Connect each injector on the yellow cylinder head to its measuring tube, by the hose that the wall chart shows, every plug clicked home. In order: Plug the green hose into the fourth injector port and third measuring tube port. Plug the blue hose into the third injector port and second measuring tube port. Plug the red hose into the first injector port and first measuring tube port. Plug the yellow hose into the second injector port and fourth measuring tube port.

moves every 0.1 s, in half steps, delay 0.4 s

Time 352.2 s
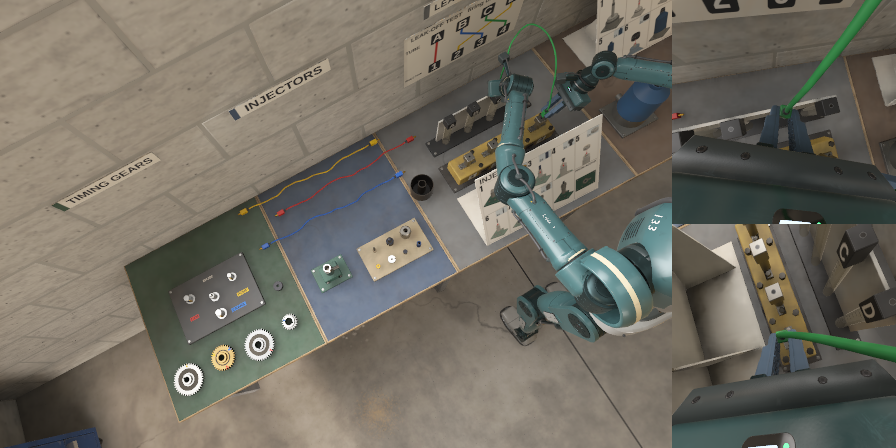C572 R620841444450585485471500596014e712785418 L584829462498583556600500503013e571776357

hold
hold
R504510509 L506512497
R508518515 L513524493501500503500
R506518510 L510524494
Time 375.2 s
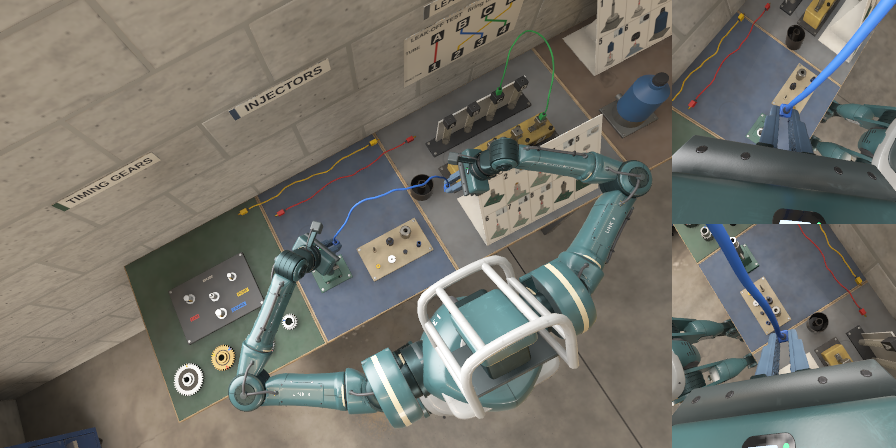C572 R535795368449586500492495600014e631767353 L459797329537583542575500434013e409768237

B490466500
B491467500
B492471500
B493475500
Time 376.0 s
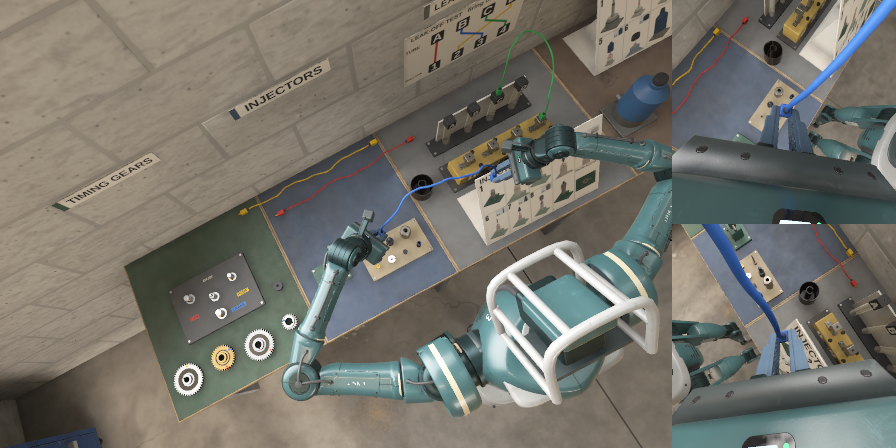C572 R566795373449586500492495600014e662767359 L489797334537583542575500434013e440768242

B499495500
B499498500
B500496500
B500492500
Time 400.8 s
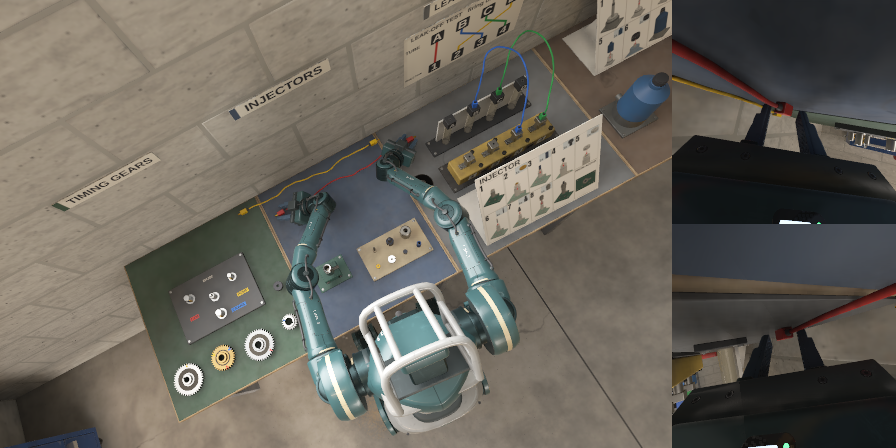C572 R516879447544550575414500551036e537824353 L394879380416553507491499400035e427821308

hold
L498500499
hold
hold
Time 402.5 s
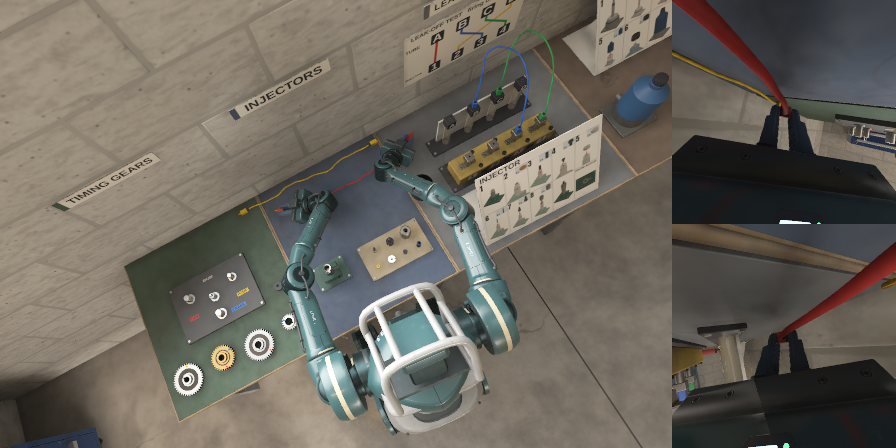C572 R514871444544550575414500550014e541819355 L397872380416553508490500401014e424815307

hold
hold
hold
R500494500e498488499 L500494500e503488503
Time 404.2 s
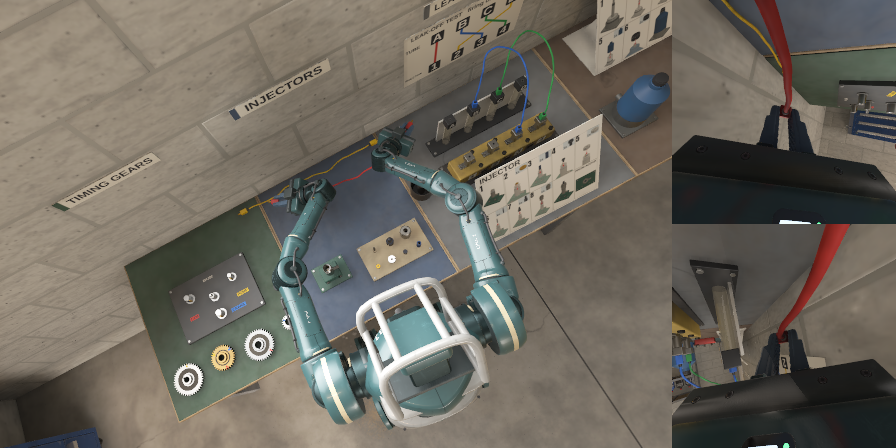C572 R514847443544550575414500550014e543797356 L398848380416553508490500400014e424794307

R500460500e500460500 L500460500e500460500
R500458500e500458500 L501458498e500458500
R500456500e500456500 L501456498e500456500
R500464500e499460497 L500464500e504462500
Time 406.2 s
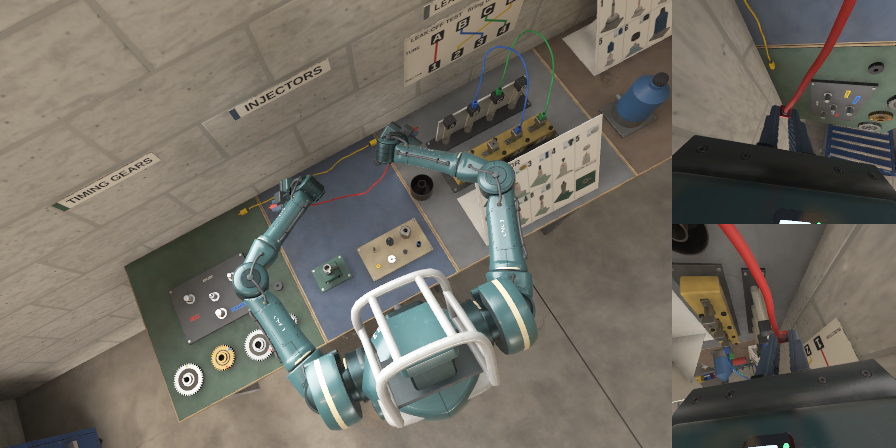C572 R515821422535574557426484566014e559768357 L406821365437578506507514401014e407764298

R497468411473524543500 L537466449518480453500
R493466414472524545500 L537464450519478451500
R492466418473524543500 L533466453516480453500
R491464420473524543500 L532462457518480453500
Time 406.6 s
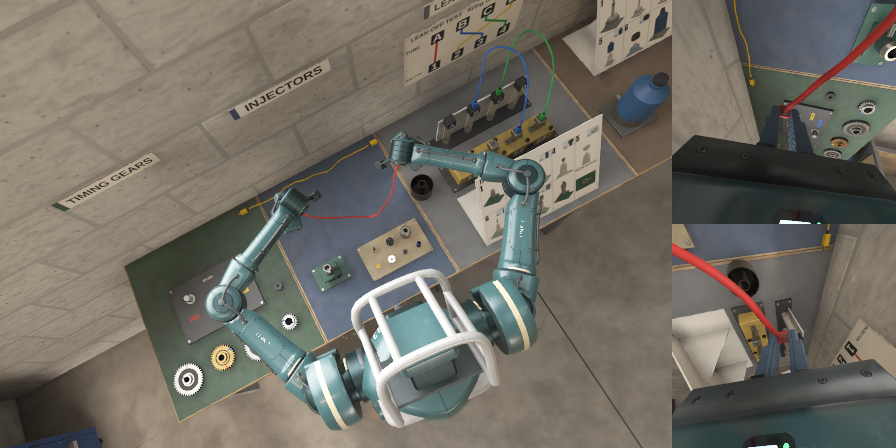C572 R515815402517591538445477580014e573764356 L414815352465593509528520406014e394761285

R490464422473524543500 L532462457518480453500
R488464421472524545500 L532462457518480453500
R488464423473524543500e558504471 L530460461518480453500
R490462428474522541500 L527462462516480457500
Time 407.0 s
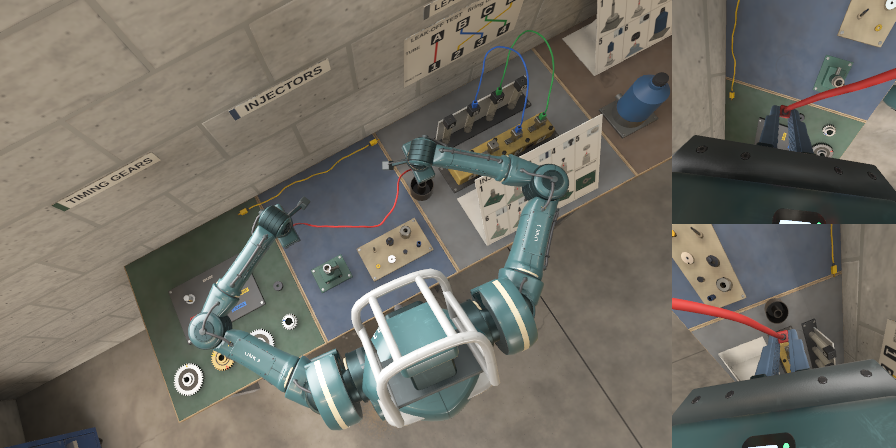C572 R513808387495597522465477591014e585765353 L420808343491598517545519413014e384762270

R490468441479518534500 L522468468513484464500
R494478458485514524500 L516478479509490474500
R496488479490508513500 L508488491506496487500
R499496493496502505500
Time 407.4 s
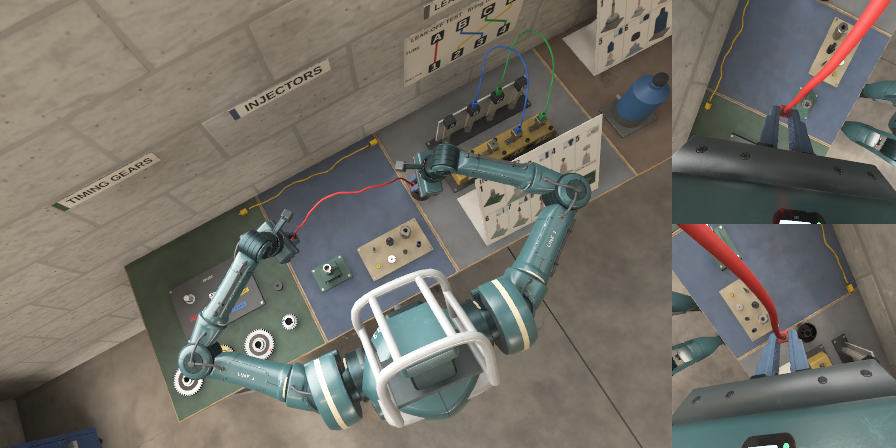C572 R510799370465593507489488599014e597767347 L427799333523592532565510424014e378766253

L500500500500500500500
hold
hold
hold
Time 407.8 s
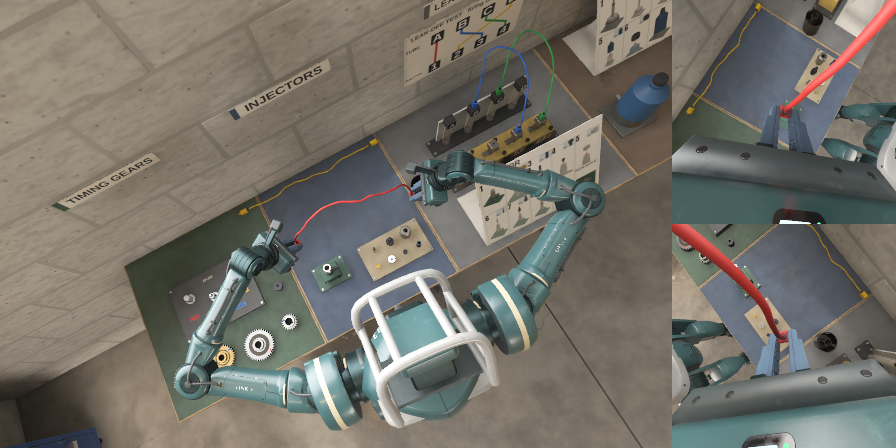C572 R509795362451587502499497600014e605768343 L430795329535585539570504429014e376767243

hold
hold
hold
hold
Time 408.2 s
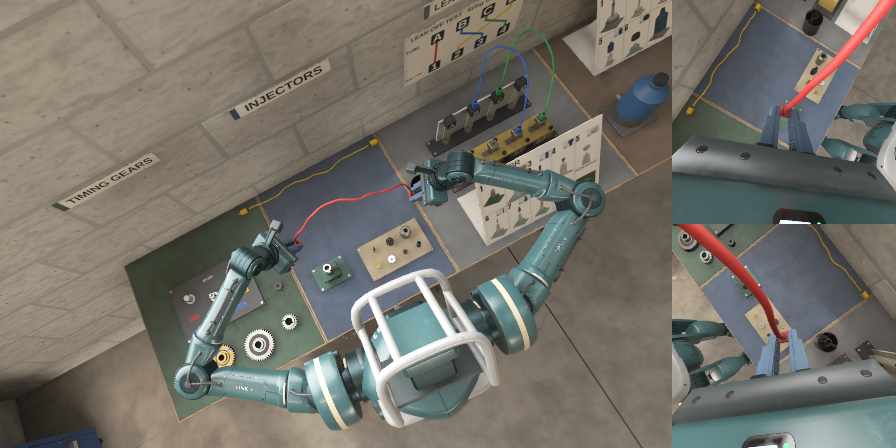C572 R509795362451587502499497600014e605768343 L430795329535585539571504429014e376767243

hold
hold
hold
B499498500
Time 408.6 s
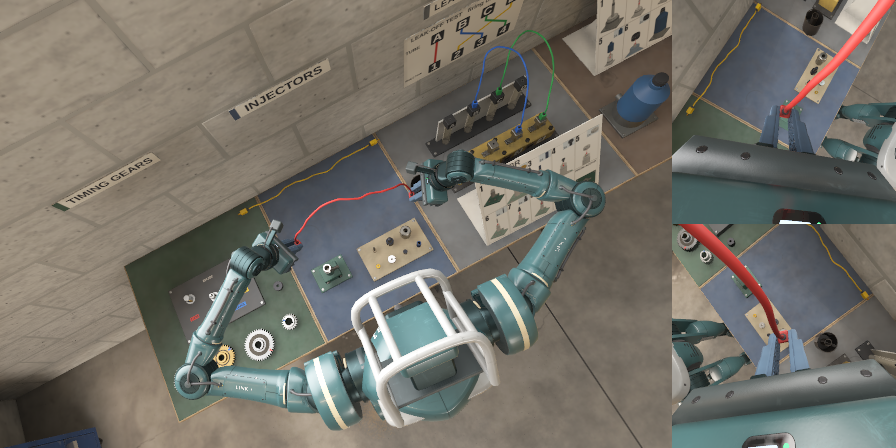C572 R509795362451587502499497600014e605768343 L430795329535585539571504429014e376767243

B499494501
B498489501
B496485501
B495481501
B494477502
B494473503
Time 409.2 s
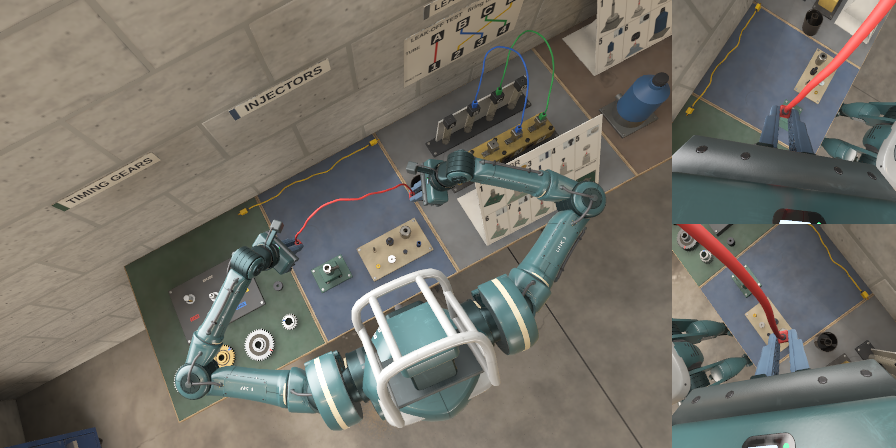C572 R510795362451587502499497600014e606768343 L430795329535585539571504429014e377767243

B493470503
B492467503
B492465503
B491463503
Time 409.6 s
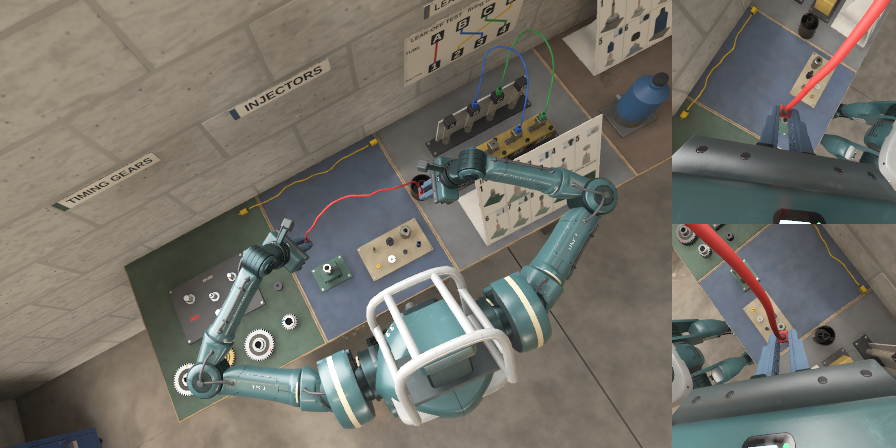C572 R517795363451587502498497600014e613768344 L438795330535585539571504430014e385767243

B491462503
B491461503
B491460504
B490460504
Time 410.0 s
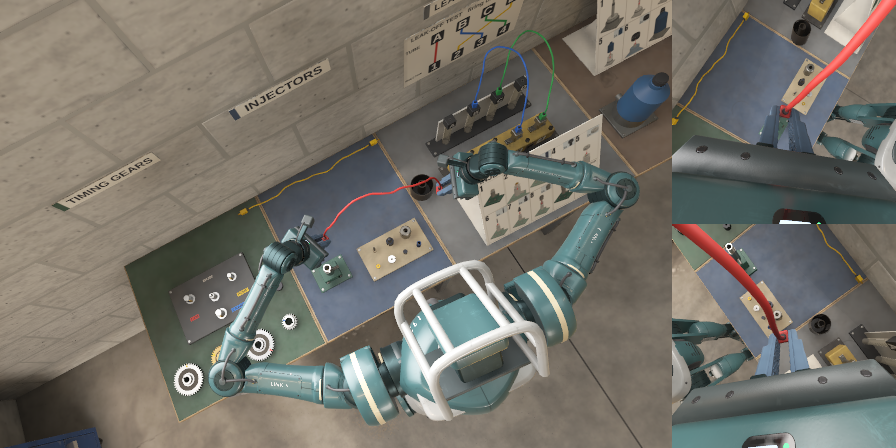C572 R528795366451587502497497600014e626768348 L449795331534585540571504430014e398767245

B490461504
B491462503
B492464503
B492466503
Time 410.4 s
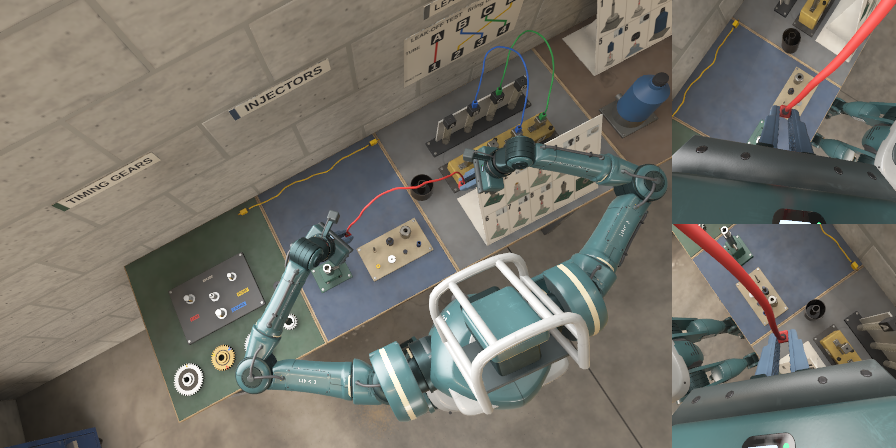C572 R545795369451587501496497600014e641768352 L467795334534585540572504431014e415767246

B492469503
B493472502
B494475502
B495478502
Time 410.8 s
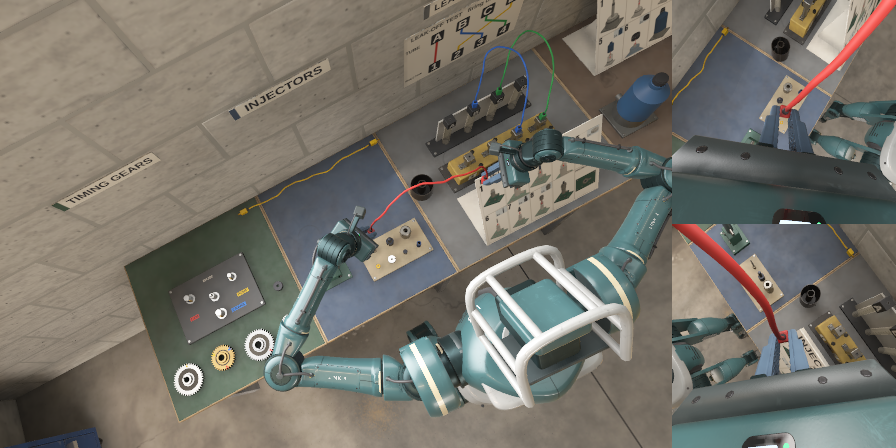C572 R560795372451587501495497600014e656768355 L482795336533585540573504432014e431767248

B496483502
B497487501
B498491501
hold
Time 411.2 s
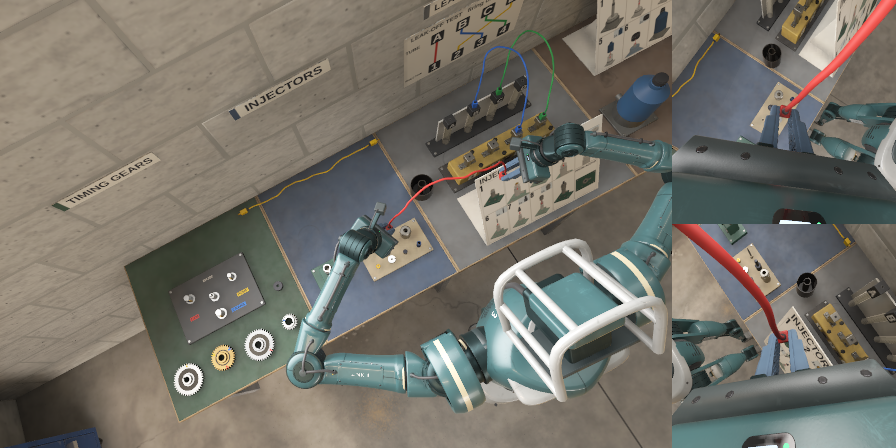C572 R572795374451587500495497600014e668768358 L494795338533585541573504432014e443767249

B500497500
B501495500
B503489501
B504484502
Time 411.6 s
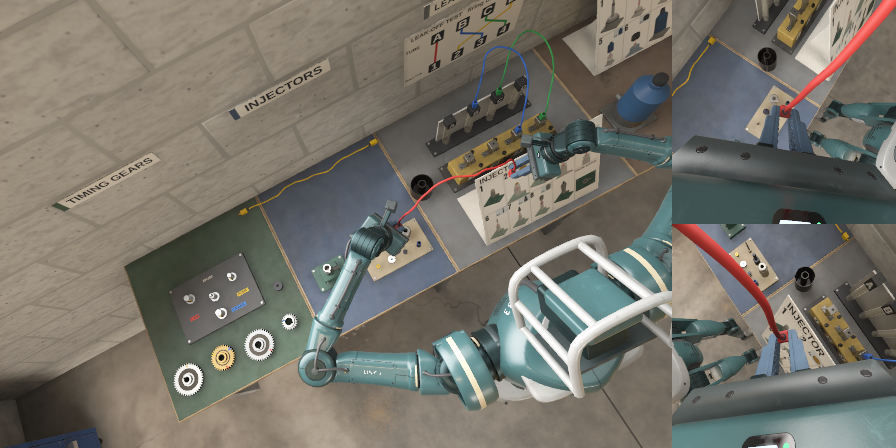C572 R577795376451587500494497600014e673768360 L499795339533585541574504432014e449767250

B506479502
B507474502
B508470503
B508467503
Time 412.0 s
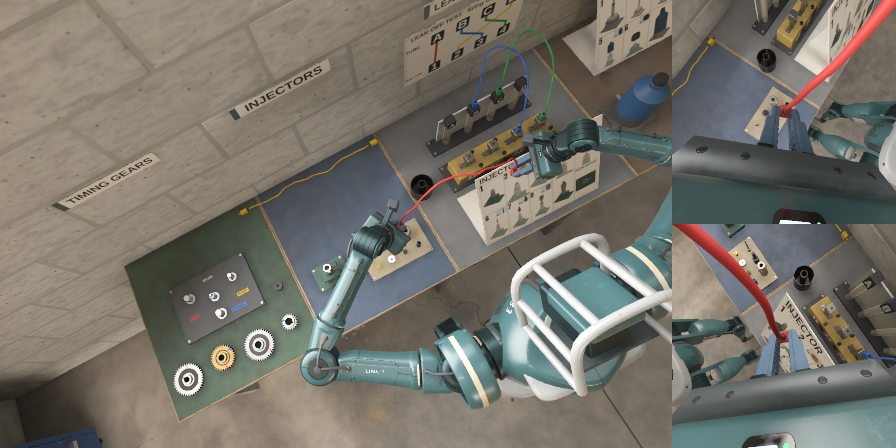C572 R578795377451587500494496600014e675768362 L501795340533585541574504433014e451767251

B509465503
B510464503
B510462504
B510462504
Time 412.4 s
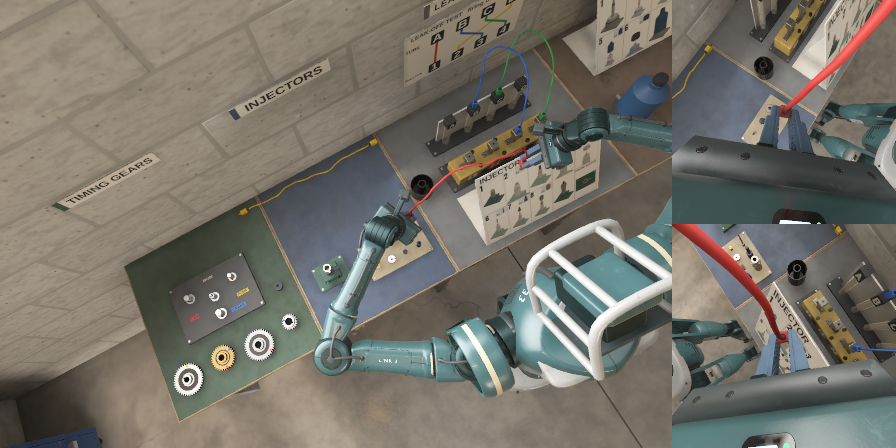C572 R586795384451587500493497600014e682768369 L508795346533585541574504433014e459767257

B510462503
B510464503
B509466503
B508469503
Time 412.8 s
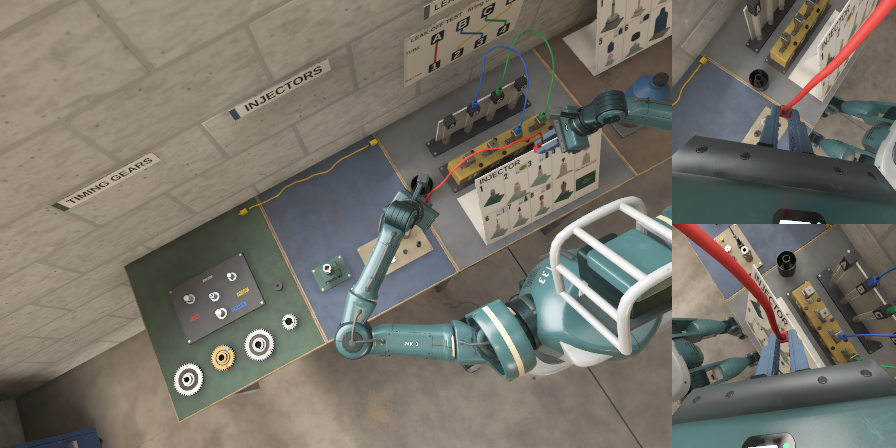C572 R595795393451587499493497600014e693768380 L518795354532585541575504434014e472767266

B507471503
B507475503
B506480502
B504485501
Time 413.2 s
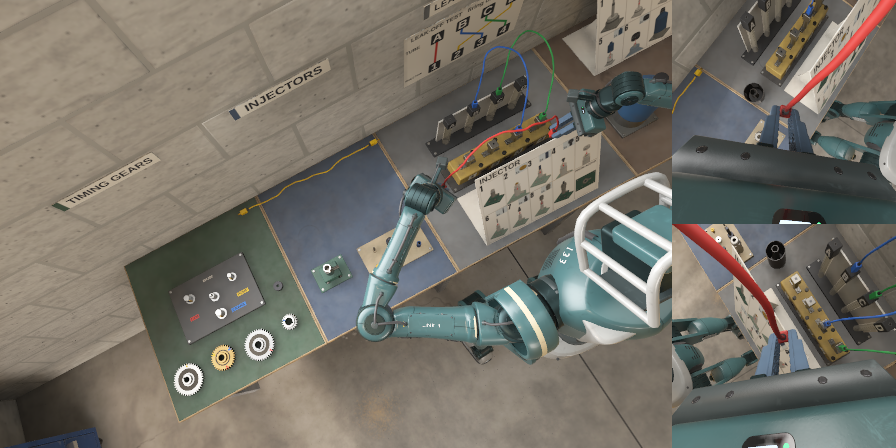C572 R608795404451587499491497600014e704768392 L531795365532585541575504434014e483767275

B502490501
B501494501
hold
hold
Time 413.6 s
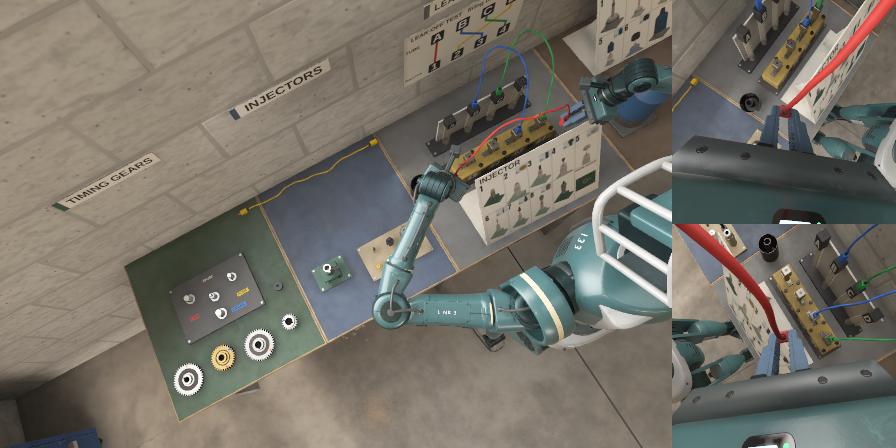C572 R615795412451587498491497600014e712768400 L539795372531585542576504435014e492767282

hold
hold
hold
R471500503500498500500 L496500529500504500500
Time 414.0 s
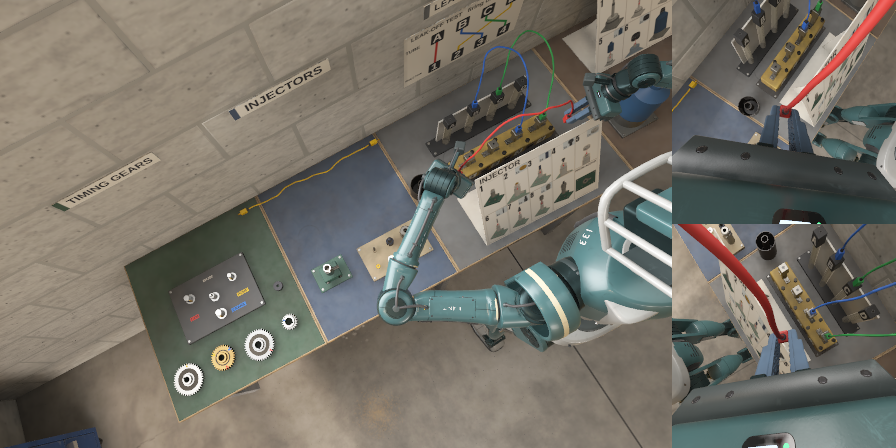C572 R617795414451587498490497599014e714768402 L541795374531585542576504435014e494767284

R441500505500496500500 L490500561500510500500
R414500508500494500500 L484502594500514500500
R400500510500492500500 L481502612500516500500
R389498509502492501500 L481500621502518501500e527496614
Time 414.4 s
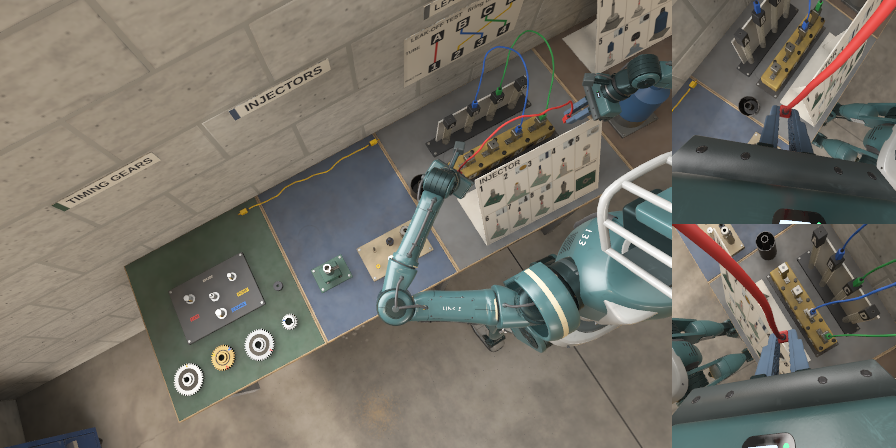C572 R617795414451587498491497599014e714768402 L541795374531585542576504435014e494767283

R387502508502492501500 L482500624502518501500e538494616
R399518507501492503500 L481500621502516501500e549492617
R413536506501494503500 L483500618502516501500e561492612
R439548504 L485504601502514501500e564490597
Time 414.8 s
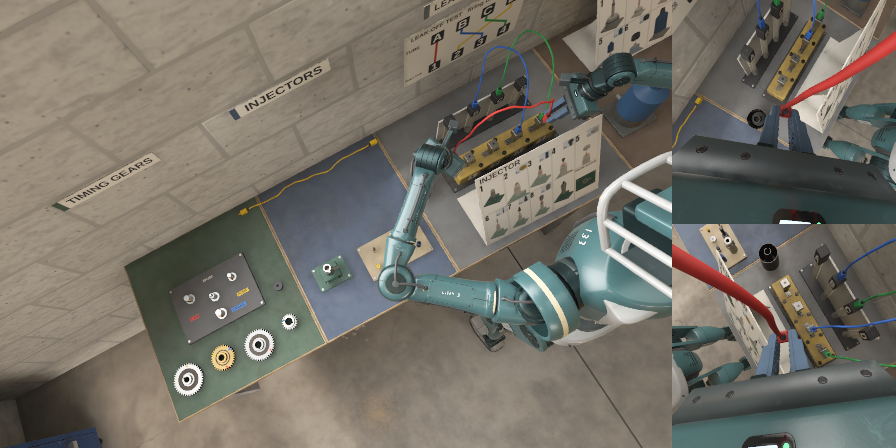C572 R601795415452587496486497599014e698768409 L538795391536585538570503428014e496768300

R463554501500498500500 L489508580502512501500e564492584
R475552500 L489510571502510501500e571488579
R479566498 L499532561502508501500
R479582498499500502500 L510570546
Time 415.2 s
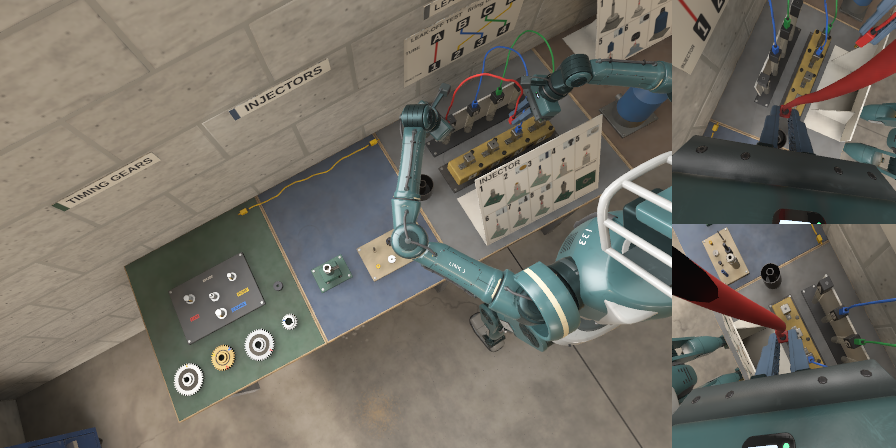C572 R580799417451587493481497598014e678768413 L535795416541585533560503420014e507767325

R478592495e486538497 L517596532
R476586494 L522596523
R472576492 L526582519
R472564492 L527566517
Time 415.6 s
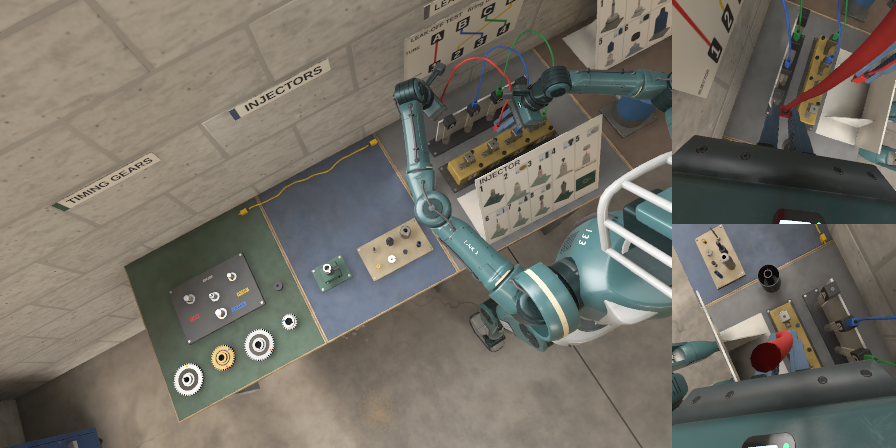C572 R573811417452587493480496598014e672774413 L534799431544585530553503415014e521765341

R472550494 L523552517
R474540493 L522540514
R474534493 L520532513
R476530494 L518528512
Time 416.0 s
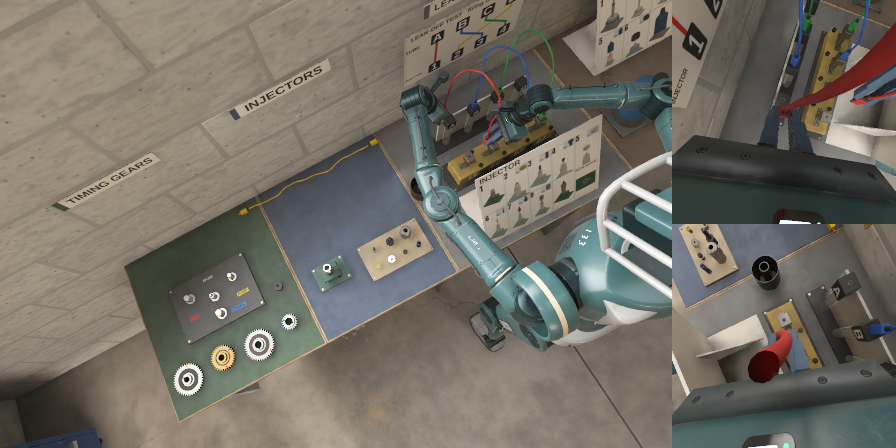C572 R568829416452587493480497598014e668782412 L539818437544585530553503415014e527774346

R481522497 L515522510
R491510500
hold
hold
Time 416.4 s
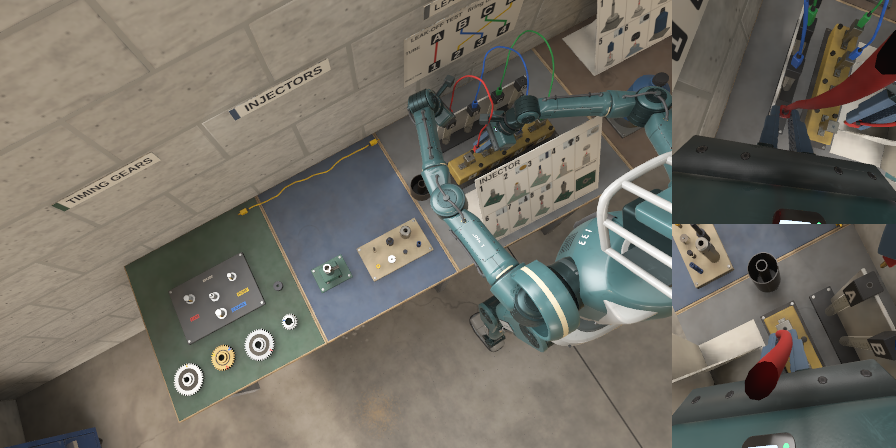C572 R563838415452587493480497598014e663787411 L543826439544585530553503415014e532779349

hold
L500500500500490500500
L500502500498480499500
L500502500499476497500e465500477
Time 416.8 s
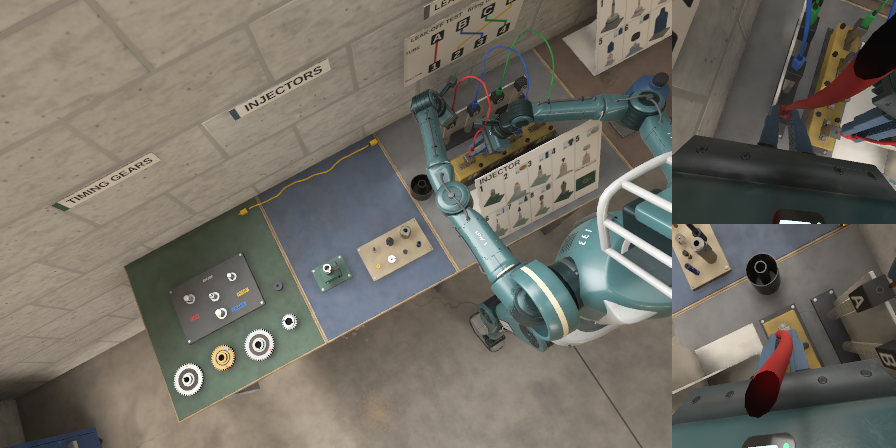C572 R560841415452587493480496598014e660788410 L545830441543585530553503415014e534780350

L500502500500478496500
hold
L500500500498496499500
hold
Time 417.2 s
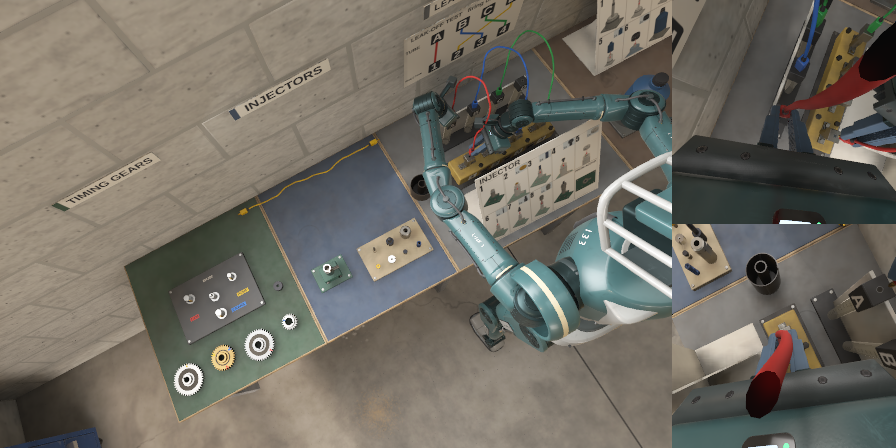C572 R560841415452587493480496598014e660788410 L545830441541585534560503420014e531781348

L500500500500500500500
hold
hold
hold
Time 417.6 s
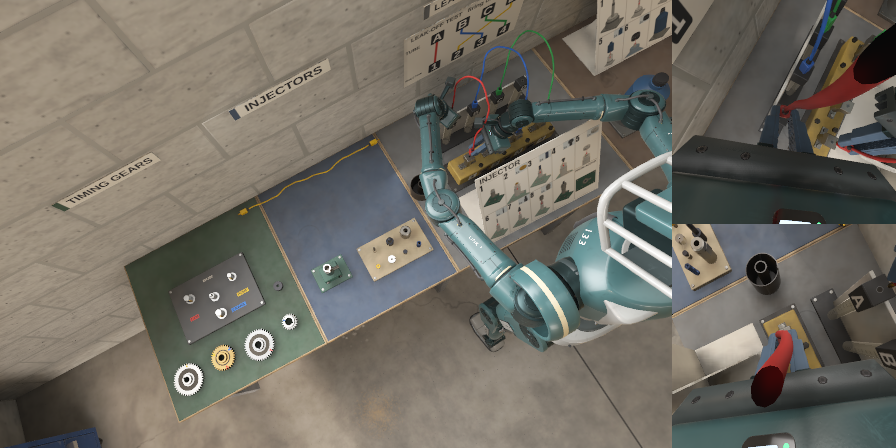C572 R560841415452587493480496598014e660788410 L545830441539584536567501425014e527780345

R500508500497498501500 L499508497
R500516500496498503500 L496516495
R498518499496500503500 L496518498
R497510501 L499512502
R497508501 L504508502
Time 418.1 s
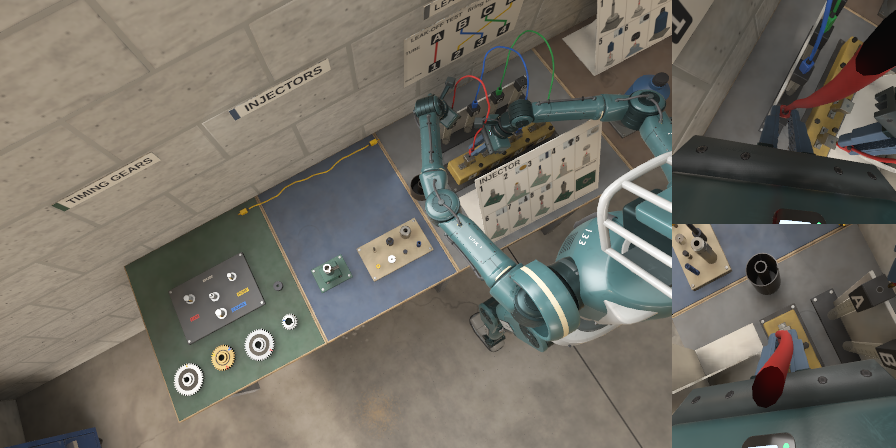C572 R560841415452587493480496598014e660788410 L545830441539584537566501425014e527780345

R496508498 L504508502
R498510499 L502510501
R500512500 L502514501
R500516500 L502518501
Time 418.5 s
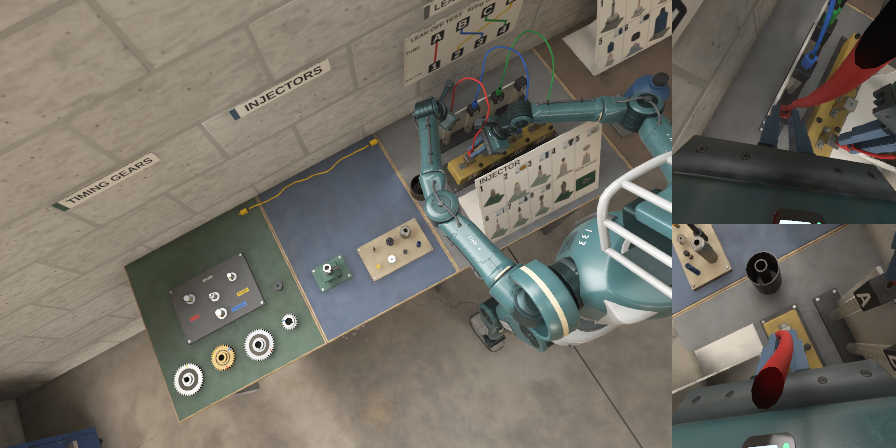C572 R560844415450586491479498598014e660790409 L545833441539584536566501425014e527782345

R498516499 L502520501
L502520501
L502520501497500501500
hold
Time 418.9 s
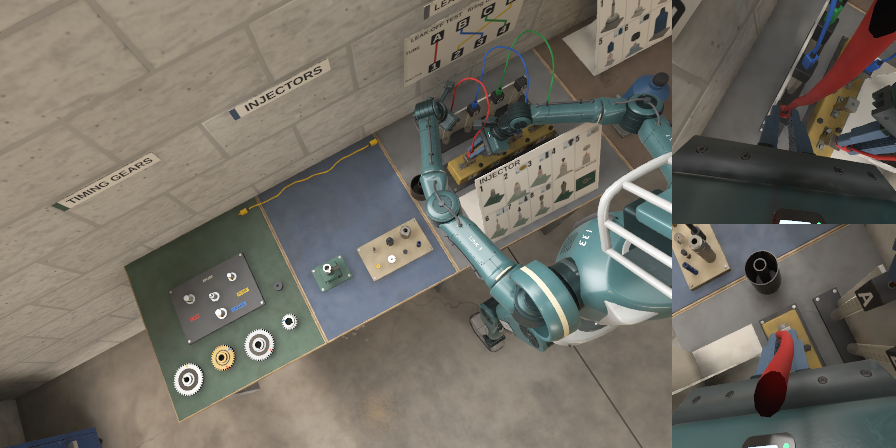C572 R560846415450586492480498598014e660791409 L545834441539584537567502425014e528783345

hold
hold
R498524499500500496500 L502528501496500503500
R498536499499500493500 L502540501495500504500
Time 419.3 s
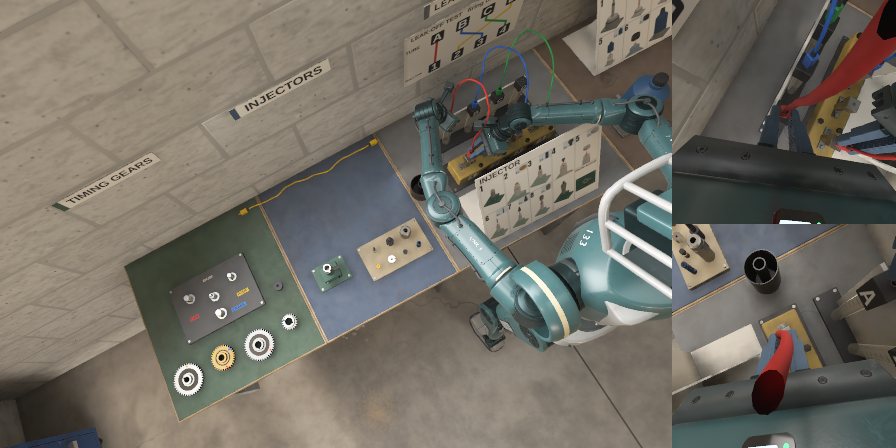C572 R560846415450586492480498598014e660791409 L545835441539584537567502426014e528783345

R498546499500498491500 L502552501493500505500
R498556499498498490500 L502562501490500506500
R498554499 L500564500
R498550499498500492500
hold
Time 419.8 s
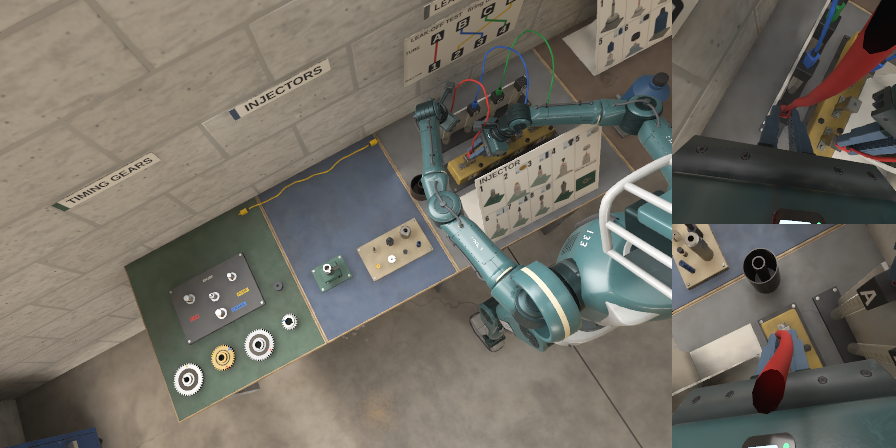C572 R560847415451587493480497598014e659792409 L545835441538584538567503426014e528783346

hold
R498536499498500495500e494502499 L500538500493502501500
R500520500496500498500 L500522500496502498500
R500510500 L500510500
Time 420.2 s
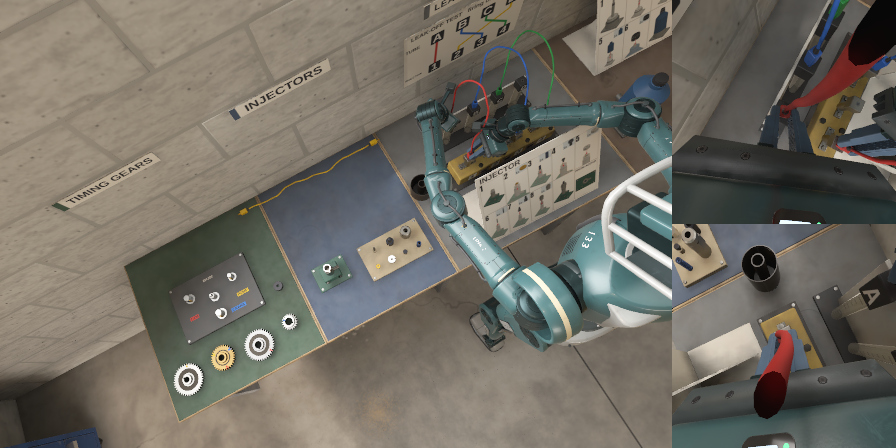C572 R560848415452587493479497598014e658792408 L545836441537585537567503426014e530784347

R498502499497500501500 L500500500499500497500
R498498499 L500496500
R498494499 L500494500
hold
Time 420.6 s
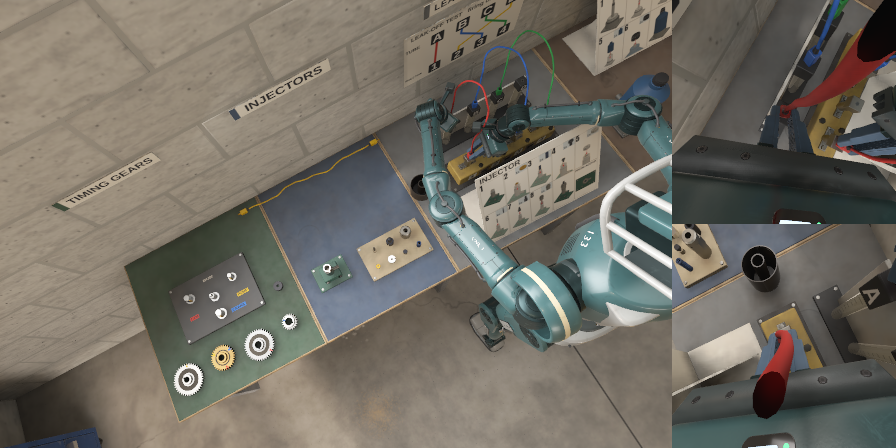C572 R560848415451587492480497598014e659791409 L545836441538585537567503426014e529784346

hold
hold
R499498497501498503510 L502498501502500501510
R499502497502498501522 L502500501502500501522
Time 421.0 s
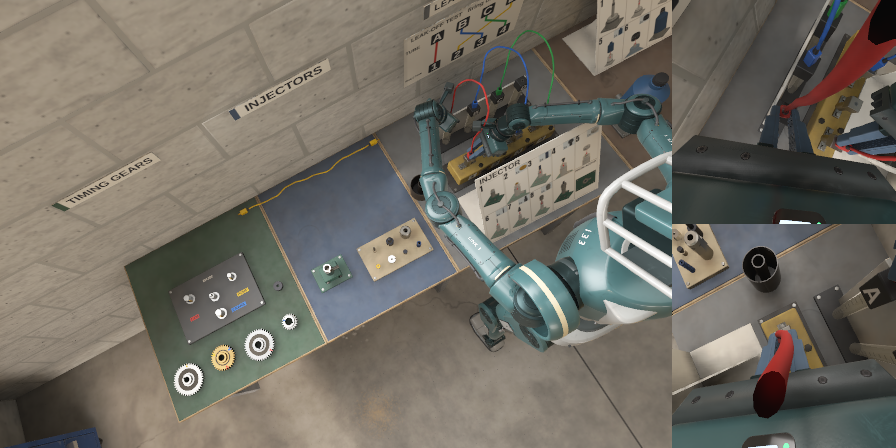C572 R560848415451587491480499598014e659791409 L545836441539584537567501426014e528784345

R499502497500500500500 L499506497
R502506501
hold
R504500502 L499498497
